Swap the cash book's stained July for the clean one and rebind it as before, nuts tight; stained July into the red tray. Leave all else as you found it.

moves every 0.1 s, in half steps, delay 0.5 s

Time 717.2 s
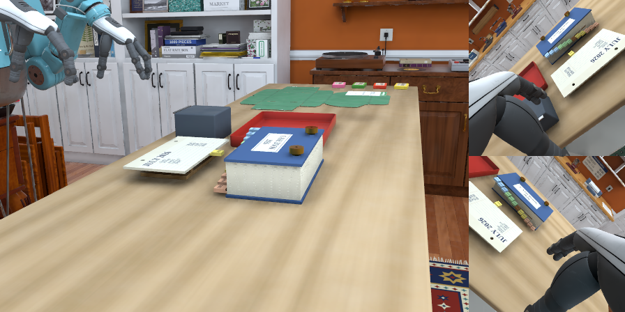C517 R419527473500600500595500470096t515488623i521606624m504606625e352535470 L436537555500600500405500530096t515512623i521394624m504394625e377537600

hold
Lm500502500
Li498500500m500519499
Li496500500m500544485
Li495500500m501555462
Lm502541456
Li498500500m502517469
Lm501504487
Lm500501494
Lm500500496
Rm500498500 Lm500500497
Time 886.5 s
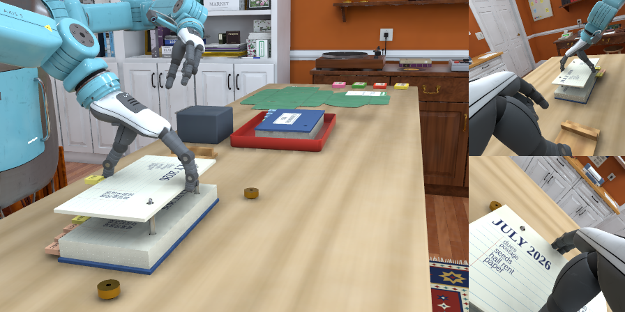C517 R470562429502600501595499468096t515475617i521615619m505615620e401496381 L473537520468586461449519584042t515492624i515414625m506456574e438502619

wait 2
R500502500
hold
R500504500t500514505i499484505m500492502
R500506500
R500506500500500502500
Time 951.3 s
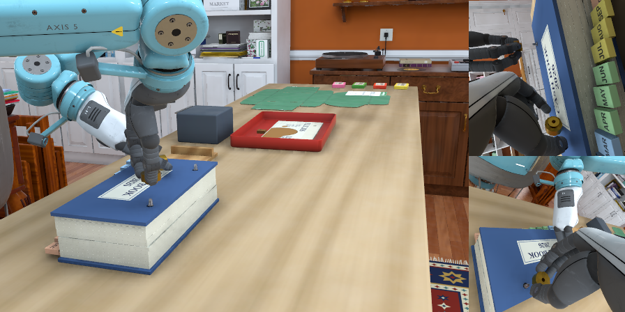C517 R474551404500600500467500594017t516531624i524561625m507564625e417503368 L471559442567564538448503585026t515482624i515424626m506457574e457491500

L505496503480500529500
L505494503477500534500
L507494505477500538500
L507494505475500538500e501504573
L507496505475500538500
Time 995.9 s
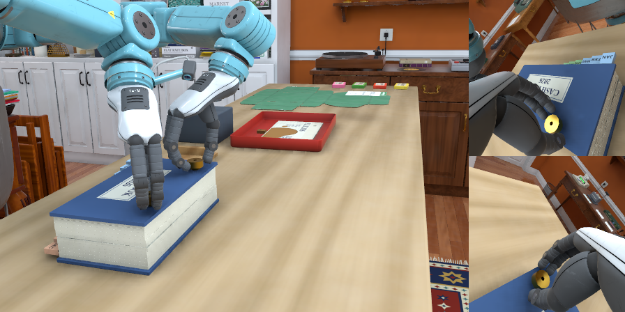C517 R473558404500600500516500401032t515523624i524571625m507570625e420490380 L486558441500600500578500563032t514477624i524430625m506429625e460507505

R500500500500430500500e466494447 L498500500498430500500
R500500500502432500500 L498498500500430500500
R500500498502432502500e465498453 L500498500500430502500
R500500498500432502500 L500500498498432502500
R500500500500434500500 L498500498498432500500
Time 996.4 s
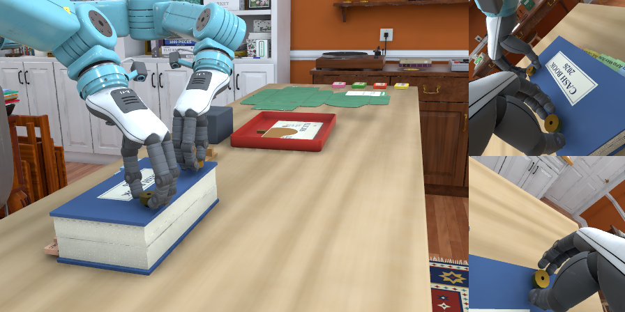C517 R473558404501600499573499431032t515523624i524571625m507570625e413486367 L486558442501600500524499597032t514477624i524429625m506429625e460504524

R500500500500432500500 L498500500500432500500e496472486
R500500498500430500500 L500500498500430502500
R500502498500430500500 L502500498498428500500
R500502498500432500500 L502498498498428498500
R502500498500432500500 L502498498500430500500e501488455
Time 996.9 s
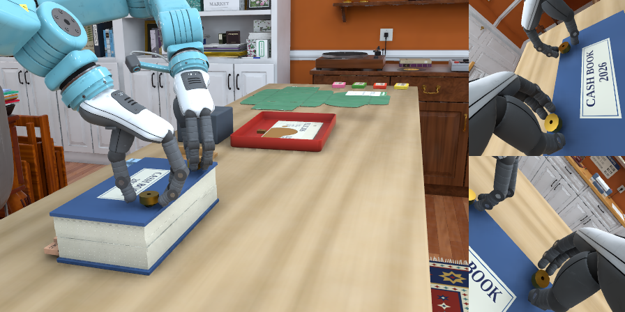C517 R473558404500600499599500489032t515523624i524571625m507570625e404485354 L486558442500600501461500592032t514477624i524429625m506429625e458491531

R502498500500432500500 L500500498500432500500
R500500500500430500500 L500500500500432500500
R500500500500428500500 L500500500500430500500
R500500500500428500500 L500500500500430500500e497502438
R500502500500430500500 L500502498500430500500
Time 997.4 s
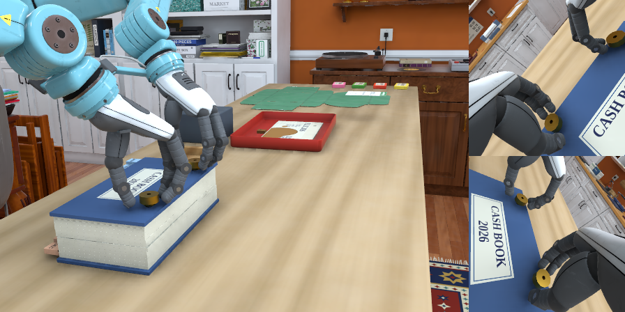C517 R473558403500600499587500550032t515523624i524571625m507570625e399488347 L485558442500600500413500550032t514477624i524429625m506429625e458487525

R500502500500430500500e539524541 L500500498500430500500e494506434
R500500500500428500500 L500500498500430500500
R500498500500428498500 L500500500500432500500
R500502500498434498500t501504500i500496500m500497500 L500502500500436500500t501497500i500502500m500503500
R502500500498448500500t501506500i500495500m500491500 L500500500500448500500t501491500i500508500m500509500e489512457
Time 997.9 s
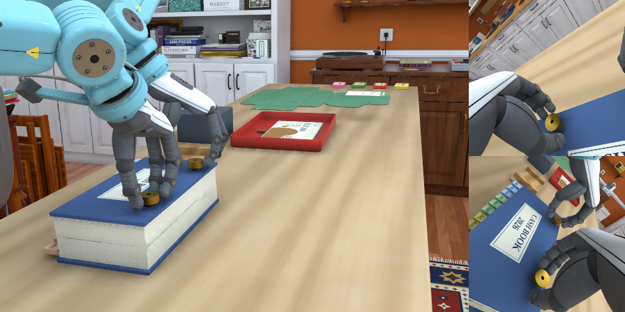C517 R473558403500600500540500592032t515523624i524571625m507570625e402501348 L486558442500600500401500488032t514477624i524429625m506429625e458486510

R500500500498464500500i500495500m500491500 L500500500502464500500t501499500i500500501m501500500
R500500500498482500500t500504500i500495500m500496500 L500500500502482500500t500495499i500501500m500502499
Rt500504500i500495500m500502500 Lt501490498i499504499m500505499
Rt500503499i500498499m500497499 Lt501484496i499508498m499508498
Rt500507498i499497499m499494498
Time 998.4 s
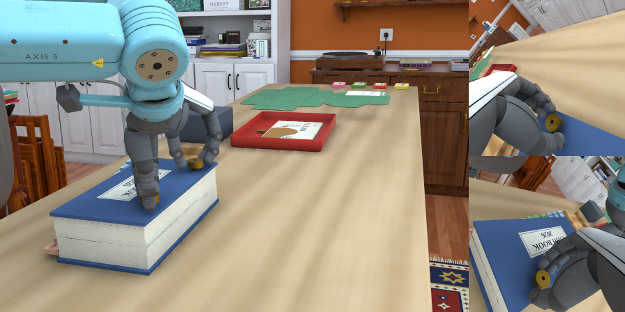C517 R473558403501600500478500598029t515525624i524569626m507569625e413507361 L485558441500600500426500432029t515475624i524431625m506431625e455490495

R500500500500500500500t501509497i499496498m499492497 Li499507498m500505498
hold
R500500500500510500500 L502500500498510500500
R500500498500526500500m500494498 L502500500498526500500t501487496
R500500498500544500500e470492450 L500498500500544500500
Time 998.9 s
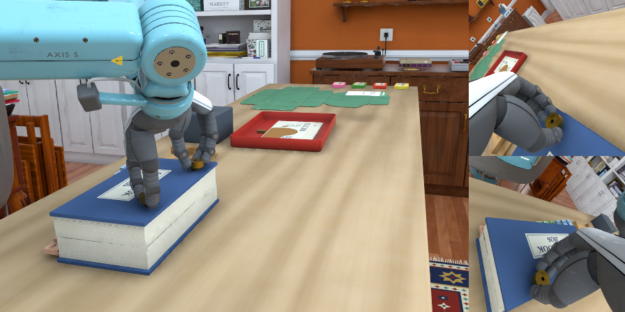C517 R473558404500600500467500594019t515530624i524564625m506565625e417507368 L485558441500600500435500424017t515468623i523434625m506437624e454491490

R500502498500560500500t501509498i499496499 L500500500500560500500
R500500500502568500500t501510497i499495498m500493497 L500500500500568500500
R500500500502570500500t501512496i499494498m500492497e453480442 L500498500500570500500e509480559
R500500498500570500500 L500500500498570500500
R498500498500570500500 L500498500498570500500
R500500500500570500500t501512497 L500498500500570500500e503492562
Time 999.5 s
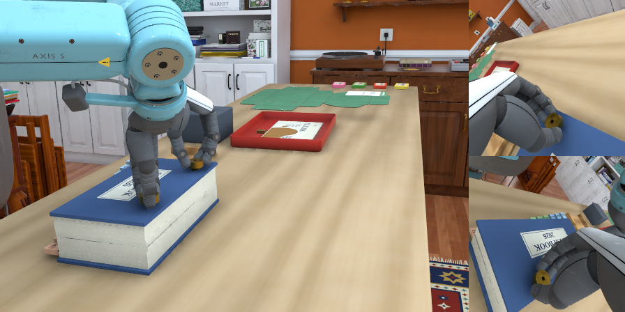C517 R473558403500600499484501599018t515531624i524564625m506564625e413506362 L485558441500600500423500437017t515468624i523435625m506437624e455489494

R500500500502570500500 L500500498500570500500
R498500500502570498500e484434498 L500498498500568500500
R498500500500568500500 L500498500498568500500
R498500500500568502500e502466512 L500498498498568500500
R498500500500570502500 L498498498500568500500
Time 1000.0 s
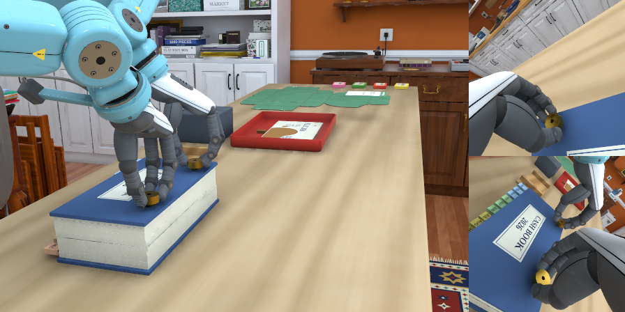C517 R473558403500600499546501589017t515531623i524563625m506563625e402501348 L485558442500600500400500496017t515468623i523435625m506437624e458486510

R498500498502572500500 L498500498500570500500e497506533
R500500500500572498500 L498500500500570500500
R500500500500570498500 L498498500500570500500
R500500500500570500500t501509497i499495499m500493498e532494538 L498498498500568500500
R500500500500570500500 L498498498500568500500
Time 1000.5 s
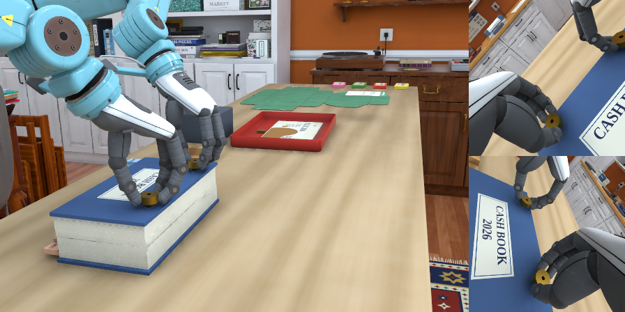C517 R473558404500600499590501545017t515531624i524563625m506563625e399487348 L486558442500600500417500556017t515468623i523434625m506437624e458487525

R500500500500570500500t500507498i499496499m500494498 L498498500500570500500
R500500500500570500500e534498549 L498500500500572500500t503488496i500508498m500506498
R500500500500570500500t500508498m500495498 L498500498500572500500
R500500500500570500500 L496498501500572500500
R500500500500570500500e530506554 L496500501500572500500
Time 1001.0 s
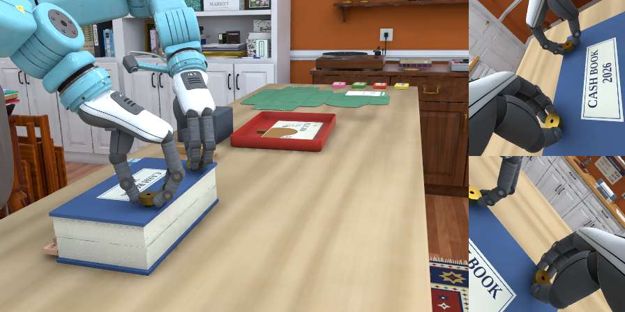C517 R473558404500600500598500481017t515531624i524563625m506563625e404485354 L486558442500600500467500594017t514467623i523434625m506437624e458492531

R500500500500570500500 L496500501502570500500e505512426
R500500500500570500500 L496498501502570500500
R498500500500562500500t501510497 L496498501502564500500
R498500500498546500500t502512497i499496499m500494498 L496500501502550500500
R498500500498530500500t502510497i499497499m500495498 L496500503504532499500
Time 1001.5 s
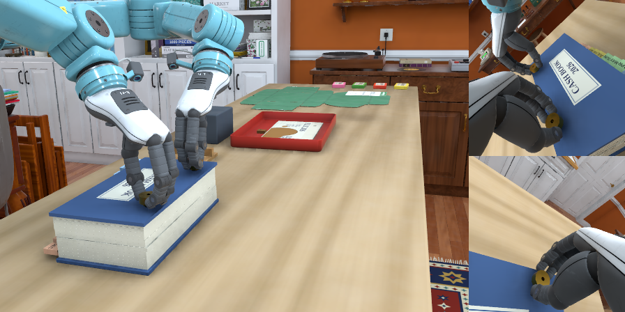C517 R473558404500600500567500426018t515530624i524563625m506563625e413486367 L486558442500600499531501595017t515467623i524434625m506437625e460504525

Rt501509498 L496498503504516499500
Rt500504499i499498500m500498499 Lt501493498i499503499m500502499
Rt499500500i500499500m500499500 Lt500499500i500499500m500499500
Rt500499500i500501500m500501500 Lt500501500
R500500500t500499500i500502500m500502500 Lt500501500i500498500m500498500
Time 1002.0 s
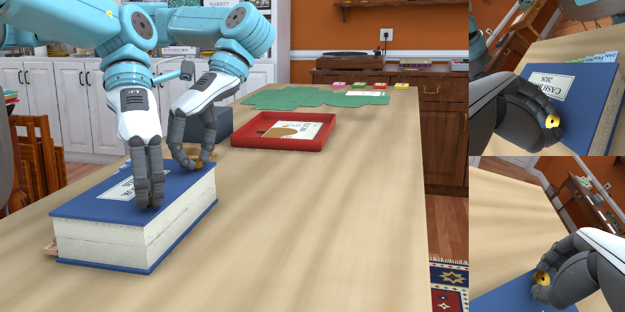C517 R473558404500600500515500401018t515530624i524563625m506563625e420489380 L486558441500600498578501563017t515468623i524435625m506437625e460507506

Rt500498500i500502500m500503500 Lt501501500i500498500m500498500
Rt500497500i500503500m500503500 Lt501502500i500497500m500497500
Rt500495500i500505500m500505500 Lt501504500i500497500m500496500
Li500499500m500497500
Rm500503500 Lt500503500i500499500m500497500
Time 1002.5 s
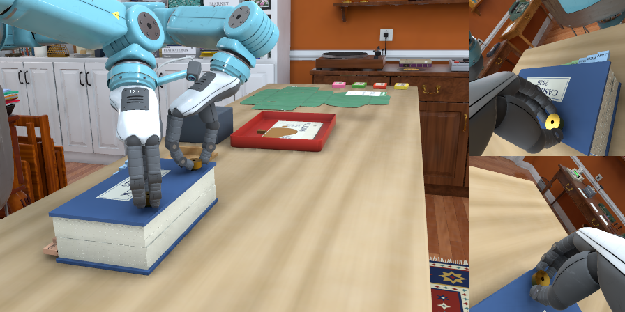C517 R473558404500600500510500400020t515529624i524564625m506563625e420490381 L486558441500600499582501557020t515470624i524434625m506436625e459507502

Lt500502500
R500500500500492500500i500501500 L500500500500492500500t500502500i500499500
R500500500500478500500 L500500500500478500500m500499500
R500498500500462500500 L500500502500460500500e509494557
R500498500500444500500 L500500502500444500500
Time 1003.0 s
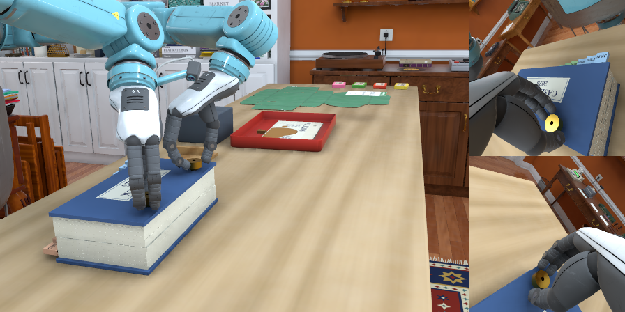C517 R473558404500600500510500400031t515523624i524570625m506570625e420490381 L486558442500600500582500557028t515475624i524431625m506432625e459507502

R498500500500434500500e474478451 L500500502498434500500
R498500500502430500500 L498500500498430500500
R500500500502430500500 L498498500498430500500e496476567
R500500498500432500500 L500498500500430502500
R498500498500432500500e466492449 L500500500500430502500
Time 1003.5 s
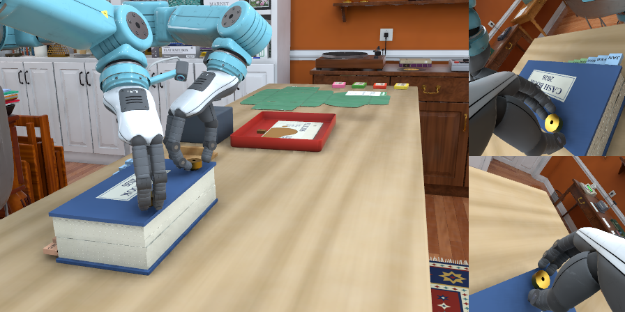C517 R473558404500600499530499405033t515523624i524571625m506570625e419489378 L486558442500600500568500574032t515476624i524430625m506430625e460507509

R500500498500430500500 L498500498498430500500
R500500500500432500500 L498500498498430500500e490438512
R500500498502434500500 L498500498498432502500
R500500498502432500500 L498500500500432502500e492450487
R500500498500432500500 L498500500500432502500e497478490
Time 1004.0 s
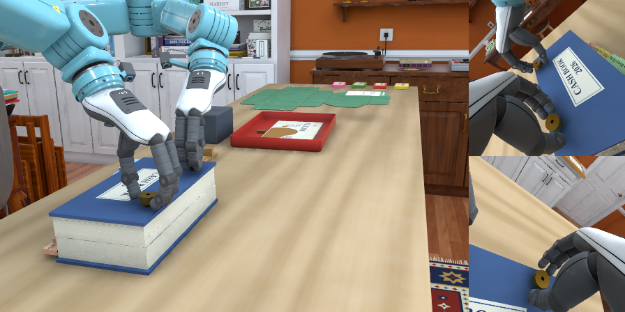C517 R473558404500600499582499442033t515523624i524571625m506570625e412485364 L486558442500600501510499600032t515477624i524430625m506430625e460502528

R500500500500432500500 L502500500500430500500
R500500500500430502500 L502498498498428500500
R500502498500430502500 L499498496500428500500
R502500498500432500500 L502500498500430500500
R502500500500432498500 L502500500500432500500e500490449
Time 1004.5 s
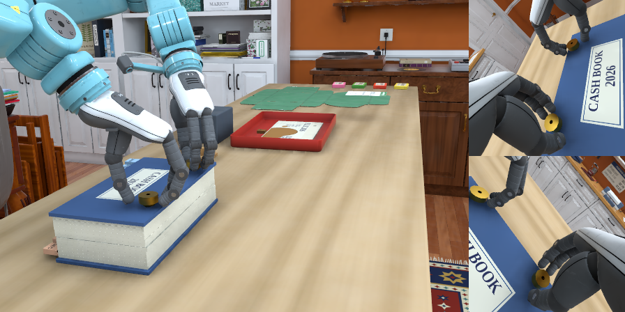C517 R473558404500600500600500503033t515523624i524571625m506570625e402486352 L485558442500600501449499586032t515477624i524430625m506430625e457488530

R500500500500430498500 L500500500500432500500
R500500500500428500500 L500500498500430500500
R500500500500428500500 L500500498500430500500
R500500500500428500500e533532531 L500500500500430500500e494502436
R500500500500430500500 L500500500500430500500
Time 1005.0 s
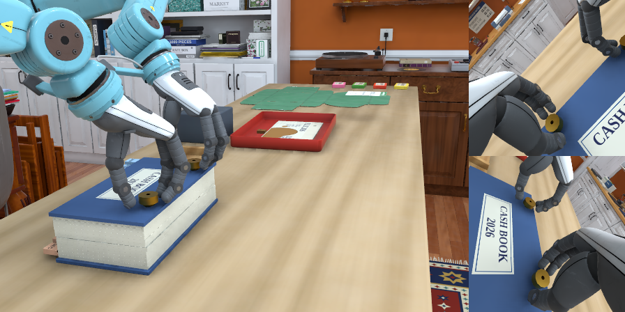C517 R473558403500600500579500561033t515523624i524571625m506570625e399490347 L485558442500600500408500538032t515477624i524430625m506430625e458486522

R500500500500430500500 L500502498500430500500
R502502500498430500500 L500502498500430502500
R502502500498434498500t500504500i500496500m500496500 L500500500500436500500t500497500i500503500m500503500e488512447
R500500500500448498500t500509500i500491500m500490500 L500500500502450500500t500491500i500509500m500509500
R498500500500466500500t500502500i499500500m500499500 L500498500502468500500t500499500i499500500m500500501
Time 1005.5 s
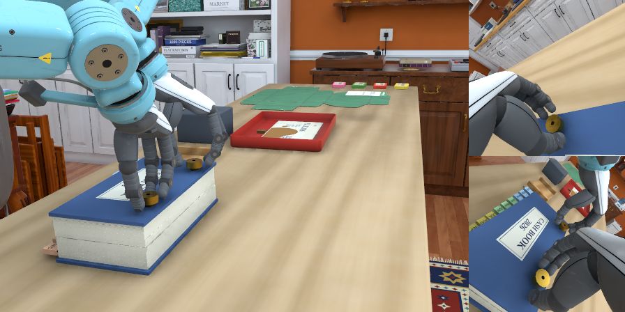C517 R473558403500600500526500597033t515523624i524571625m506570625e404503350 L486558442500600499403500474032t515477624i524430625m506430625e457486507

R500500500498484500500t501506499i499498500m500498499 L500500500500484500500t500494499i499502499m500502499
Rt501509498i499497499m500496498 L500500500t501490497i499502499m500503498
Rt501514496i500493498m500493497 Lt501486497i499506499m500506498
R500500500500500500500m500493498 Lt501487497
Rt501512497i500494499m500492498 Lt501488497i500506499m500505499
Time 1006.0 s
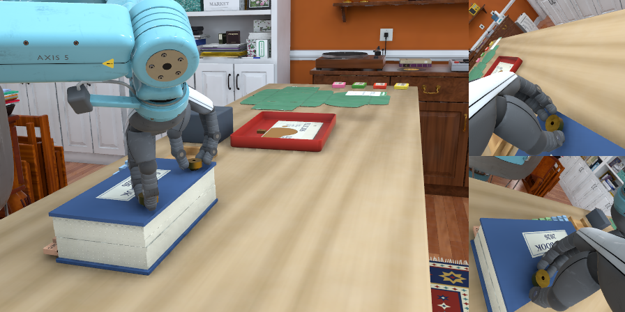C517 R473558403501600501471499596022t515528624i524565625m506565626e415507364 L485558441500600500432500427022t515472624i524435625m506435625e455490492

Ri499495499 Lt501487497
Ri499495499 Lt501486496i500506498m499506498
Rt501513496i499495499m499492497
Lt502486496
R500500502 Li499506499
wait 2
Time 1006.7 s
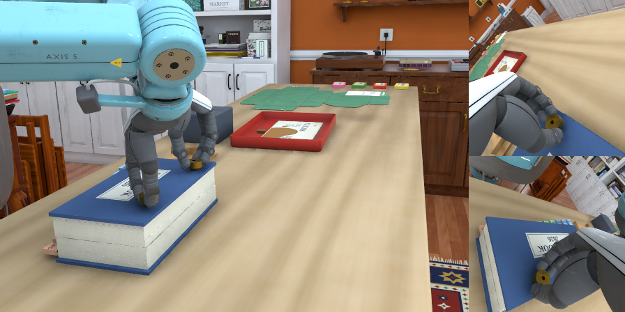C517 R473558403500600500467500594018t516531624i524563625m506564625e416507367 L485558441500600500435500424018t515470624i524436625m506437624e454490491

R500500502500514500500e492492485 L502502502500514500500
R500500502500532502500 L502504502500532500500
R500500500500550500500 L500504502500550500500
R500500500500562500500 L500502502500562500500
R500500500500568500500e454484438 L500502500500570500500m501503499
R500500500500570500500 L502502500500572500500
R500500500500570500500 L500502500500570500500e507488558
R500500500502570500500 L500502500500570500500
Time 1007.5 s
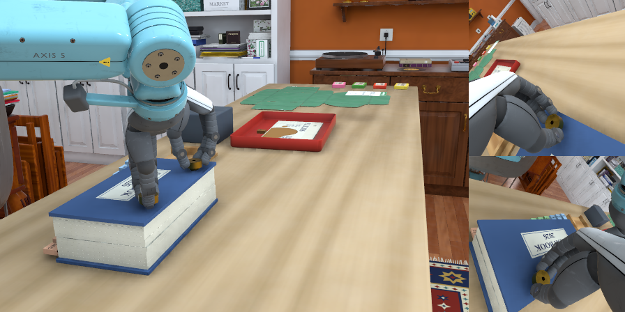C517 R473558404500600500482500598017t516531624i524563625m506564625e414506364 L485558441500600500424500435018t516470624i524436625m506438624e455489493

R500500500502572500500e473450480 L500502500500570500500
R502500500500570500500 L500502500500570500500
R500500500500568500500 L500502500500570500500e500504557
R500500500502568500500e498448512 L500502500500568502500t500490497i499505498m500503499
R500500500502570502500e502474510 L500502500498568502500
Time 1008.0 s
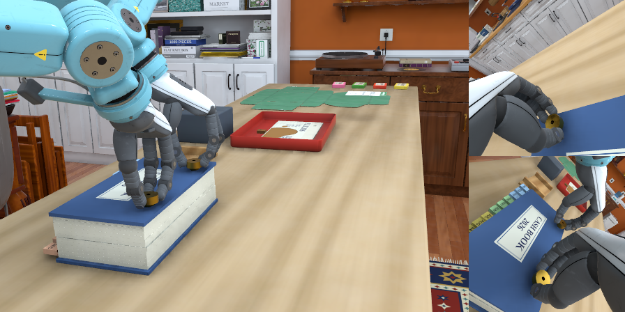C517 R473558404500600499543501590017t516531624i524563625m506564625e403502349 L485558442500600500400500493018t516469624i524436625m506437624e457486508

R500500500500570502500 L500502500498568500500t500488497i499507498m500504499
R500500500500572500500 L500502500500570500500t500487496m500505499
R500500500500572498500 L500502500500570500500
R502500500500570500500 L500502500500568500500i499508498
R502500500500570500500e533492542 L500502500500568500500
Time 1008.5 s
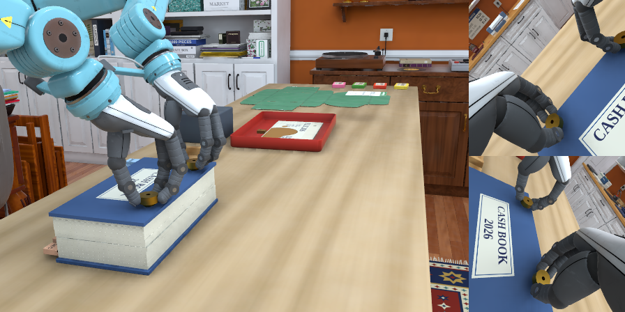C517 R473558404500600500588500547017t516531624i524563625m506564625e399487348 L485558442500600500416500554018t516469624i524435625m507437624e458486523

R500500500500570500500 L500502500500570500500
R500500500498570500500 L500502500500570500500
R500500500498570500500e535496555 L500502500500570500500
R500500500500570500500 L498502500500572500500
R500500500500570500500 L498502500502572500500e508526444
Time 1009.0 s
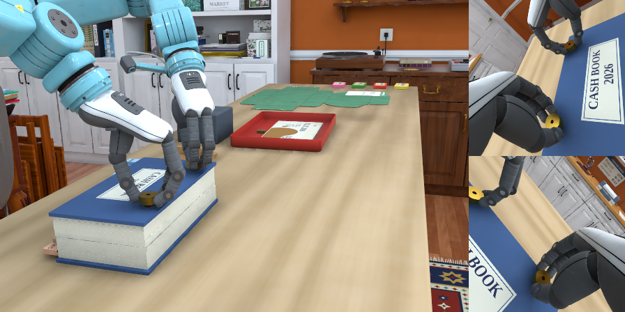C517 R473558404500600500599500484017t516531624i524563625m506564625e403485353 L486558442500600500465500594018t516469624i524435625m507437625e458490531

R500500498500570500500 L498502500502572500500
R500500498500570500500 L498502500502572500500
R500500500498568500500 L498502500502570498500
R500500500498558500500e519512546 L498502500502558498500
R500500500500544500500 L498502500502544500500
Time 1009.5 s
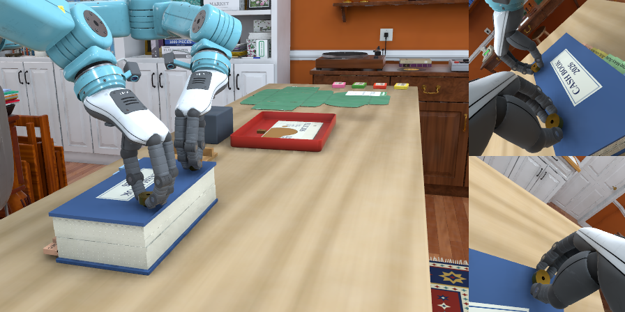C517 R473558404500600500569500428017t516531624i524563625m506564625e412484366 L486558442500600499528501596018t515468624i524435625m507436625e460504527

R498500500500524500500 L498502502502526500500
Rt500511497m500493498 Lt502489497i499506498
Rt500505499i500498499m500497499 Lt501495499i499502499m500502499
Rt500499500i500501500m500501500 Lt501500500i500499500m500499500
Rt500499500 L500502502t500501500i500498500m500498500
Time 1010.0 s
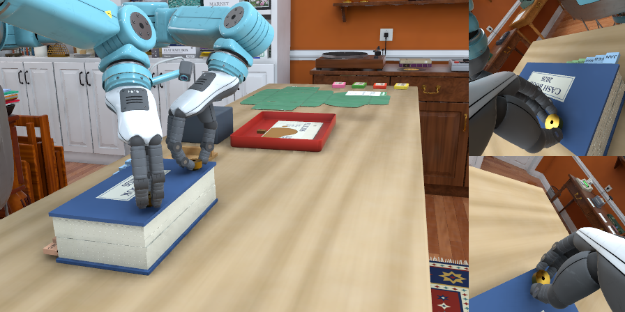C517 R473558404500600500516500401017t516531624i524563625m506564625e419488379 L486558442499600499577501564018t515469624i524436625m507436625e460507508

R500500500t500499500i500502500m500502500 Lt500501500i500498500m500498500
Rt500498500i500502500m500502500 Lt500502500i500497500m500498500
R500500500500500500500t500496500i500505500m500504500 Lt500504500i500495500m500495500
Rt499494500m500504500 Lt501505500
hold
hold
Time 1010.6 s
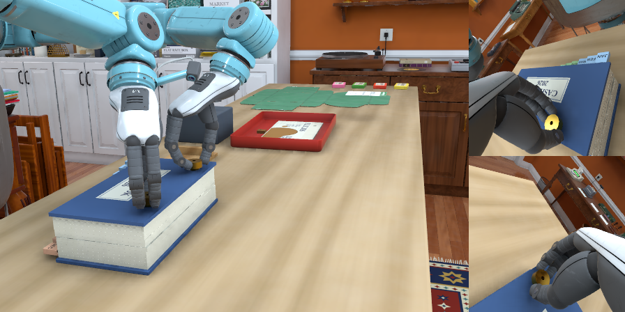C517 R473558404500600500509500400020t516530624i524565625m506565625e420489382 L486558442499600499581501558021t514471624i524435625m507435625e459508503

Ri500501500m501501500
R500498500500488500500 L500500500500490500500
R500498500500474500500 L500500500500474500500
R500500500500456500500 L500500500500454500500e508492566
R500502500500440500500 L500500500500440500500
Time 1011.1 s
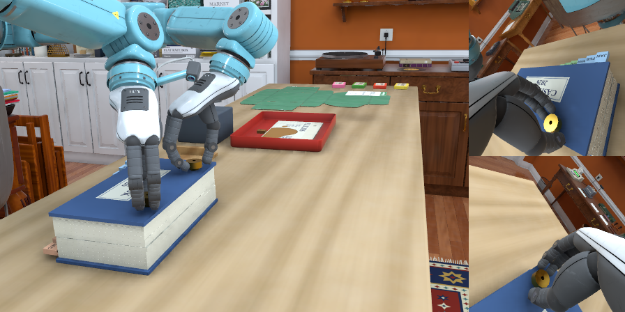C517 R473558404500600500510500400031t516524624i524570625m506570625e420489382 L486558442499600500581501558031t515476624i524430625m507430625e459508503

R498500498502432500500 L498498500500432500500
R498498498502430500500e470480446 L498498500500430500500
R500500500500430500500 L498500500498430500500
R500500500500430500500 L500500500498430500500e492464554
R500502500500430502500 L500500500498430500500
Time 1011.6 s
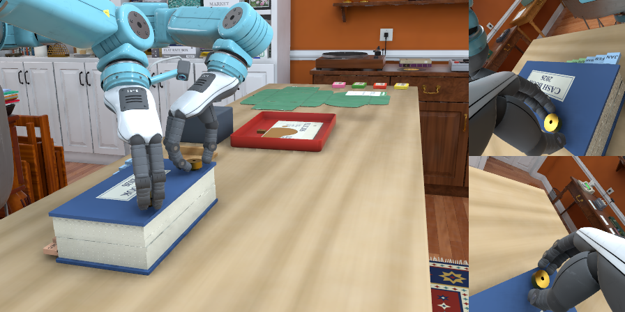C517 R473558404500600499528499404033t515523624i524571625m507571625e419488378 L486559442500600500569500572032t515477624i524430625m507430625e460507510

R500500498502432500500e466500451 L498498500500430500500
R498500498502432500500 L498498500500432502500
R498500498500434500500 L498500498498432502500
R500500498500434500500 L498502498498432502500e494460487
R502500498502432500500e473504470 L500500498500430500500e498482486
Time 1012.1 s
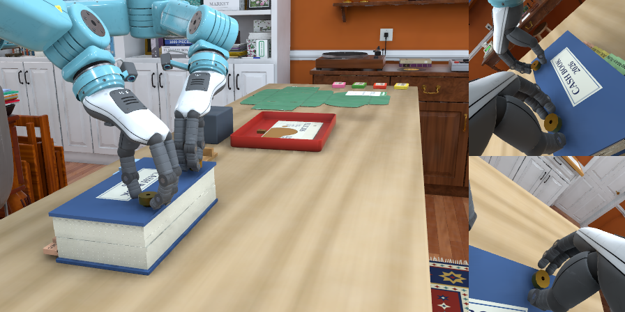C517 R473558404500600499580500440033t515523624i524571625m507571625e411484364 L486559442500600500512500599032t515477624i524430625m507430625e460501528

R500500500502430502500 L502498500500428500500
R500500500500430500500 L502498498498428500500
R502502498500430500500 L500500498500430500500e502488459
R504500497500432500500 L500500498500432500500
R500500498500432500500 L500500498500432500500
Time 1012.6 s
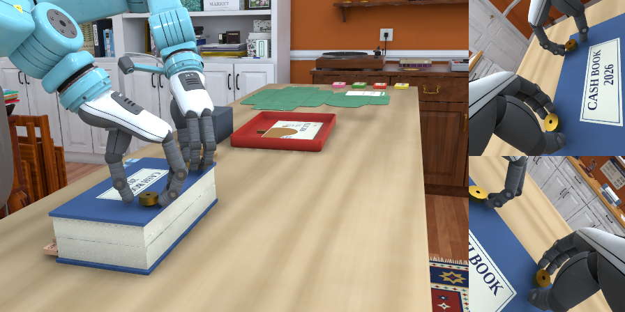C517 R473558404500600499600500499033t515523624i524571625m507571625e402485352 L485559442500600500451500587032t515477624i524430625m507430625e457487530

R498500500500430500500 L500500500500430500500e499496441
R500500500500428500500 L500500500500430500500
R500500500500428500500 L502500498500430500500
R500500500500428498500 L500500498500430500500e492502434
R500502500500430498500 L500500500502430500500
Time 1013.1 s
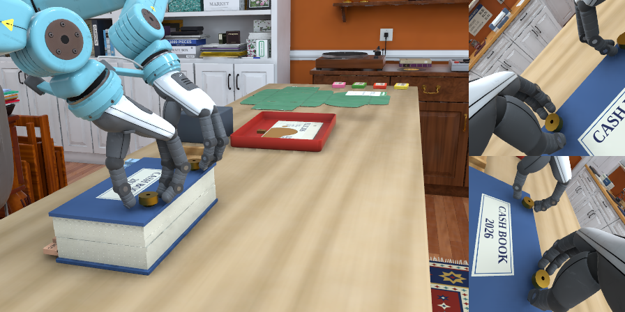C517 R473558404499600500581501559033t515523624i524571625m507571625e399490347 L485558442500600500408500540032t515477624i524430625m507430625e458485521

R502500500500430500500e543514554 L500500500502430500500
R502500502500430500500m500499500 L500502498500432500500i500499500
R502500502500438500500t500505500i500494500m500494500 L500500500500440500500t500494500i500504500m500506500
R500502500498452500500t500510500i500490500m500490500 L500502500500454500500t500490500i500510500m500510500
R500500498498472500500t500504500i500499500m500498500 L500500500500472500500t500498500i500500501m500501500
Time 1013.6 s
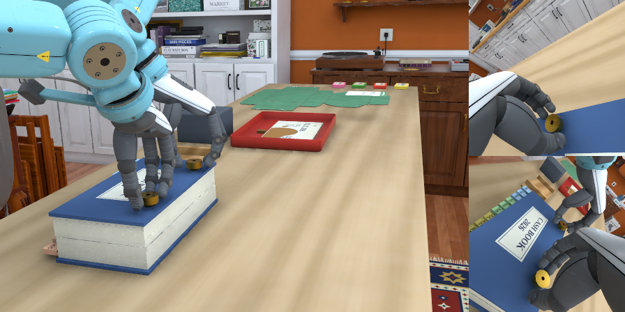C517 R473558403500600500528500596033t515523624i524571625m507571625e405503351 L485558442500600499403500476032t515477624i524430625m507430625e457486505

R500500500500488500500t500499500i500499500m500498500 L500500500t500493499i499502500m500502499
Rt500501500i499498500m500497499 Lt501488497i499503499m499504498
R500500500t500508498i499494499m499494498 Lt501486496i499506498m499506498
Rt501514496i499492498m499493497 Lt501486496i500507498m500507498
R500500498498510500500t501511497i500495498m500494498 L502500502500510500500t501486496
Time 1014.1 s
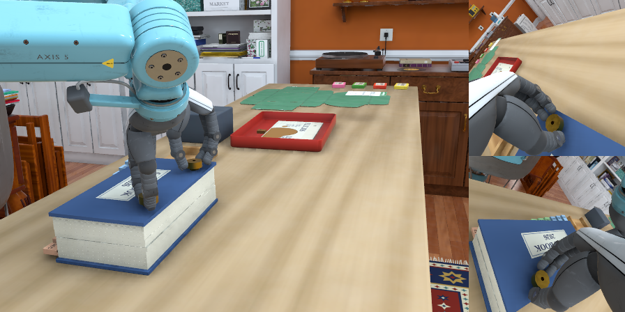C517 R473558404500600500472500596023t515527624i524566625m507566626e416507366 L485558441500600500431500427023t515472624i524433625m507435625e455490492

R500502500498524498500 L502500502500522500500m500506498
R500502500498542498500i499495499m500494498e472490452 L500500502500540500500i499505499e506482527
R500502498500558500500i499496499 L500500502502558500500
R500502498500568500500i499495499 L500500502500568500500
R500502498500570500500t501512497m499493497e453482442 L502500502500570500500
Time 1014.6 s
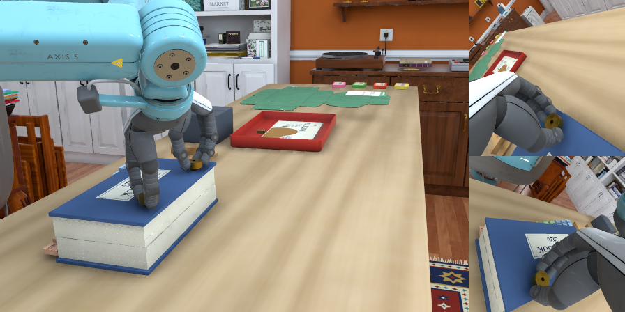C517 R473558404500600500466499594019t515529624i524563625m506563625e417507368 L485558441500600500435500424018t515469624i523435625m506436624e454491491

R500502498500570500500t502513496i499494498m499492497 L500500502500570500500e507482558
R500502498500570498500t502514496i499493498 L500500500500572500500
R500502498500572498500 L500500500500572500500
R500502498500572500500e476442487 L500500500498570500500
R500500498500570500500 L500500500498568500500
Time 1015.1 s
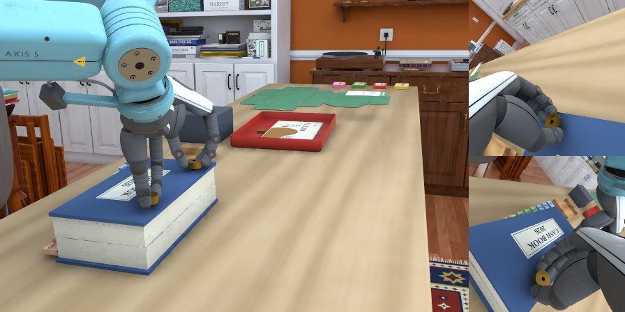C517 R473558404500600499507501600018t515529624i524563625m507563625e409505355 L485558441500600500410500457018t516469624i524436625m506437625e456487500

R500500500500568500500 L500500500500568500500
R498502500500568500500e500466510 L500500500500568500500e497502549
R498502500500568500500 L500500500500568502500
R498502498500570500500 L500500500500570502500
R500500498500572498500 L498500500500570500500
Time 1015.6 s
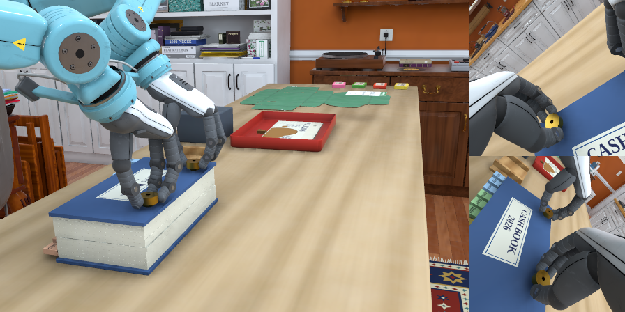C517 R473558404500600499567501575018t515530624i524562625m506563625e400495347 L485558442500600501402500520018t516469624i524436625m506436625e458485516

R500500500500572498500 L500500500500570500500
R498500500500570500500 L500500500500568500500
R498500500500570500500t501508498i498495499m500494498e533492544 L500500500500568500500
R500500500500570500500t501510497i498494498m500493497 L500500500500570500500
R500500498500570500500t501511497i498493498m500492497 L498500500500572500500
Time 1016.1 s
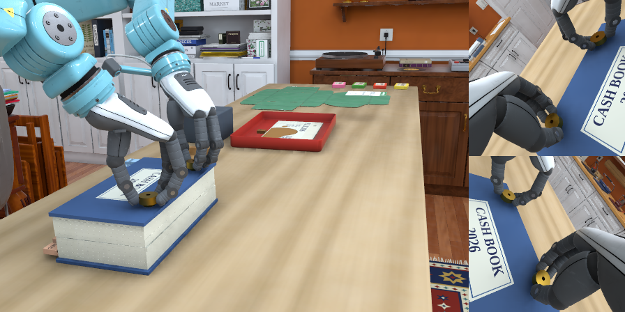C517 R473558404500600499598501521018t515530624i524562625m506563625e400485350 L485559442500600501433499575018t516469624i524435625m506436625e457487528

R498502500500570500500t501510497i499494498m500493497e535500555 L498500500500572500500e507540467
R498500500498570500500t501509498m500494498 L498500500500572500500
R498500500498570500500m500495498 L498500500500572498500t500488496i499507498m500507497
R498500500500570500500t501511497m500494498 L498500500500570498500
R498500500500570500500t501513496i499494498m500493497 L498500500502570500500
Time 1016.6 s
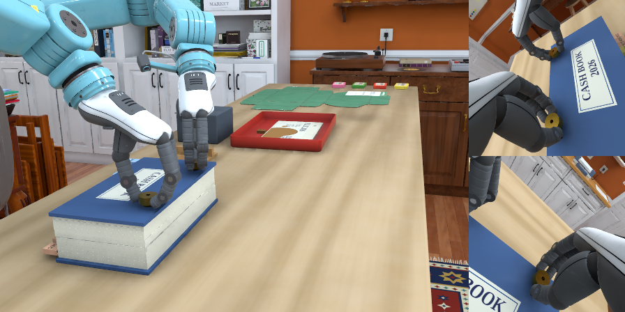C517 R473558404501600500591499458018t515530624i524563625m506563625e408484359 L486559442500600500490500600018t516468624i524435625m506436625e459497531

R498500500500564500500t501514496i499493498e521514547 L498500500502564500500
R498500500500550500500 L498500500502552500500
R498500500500532500500 L498498502502534498500
L498500502502516498500
Rt501508498i499496499m499496499 Lt501492498i499502499m500504499
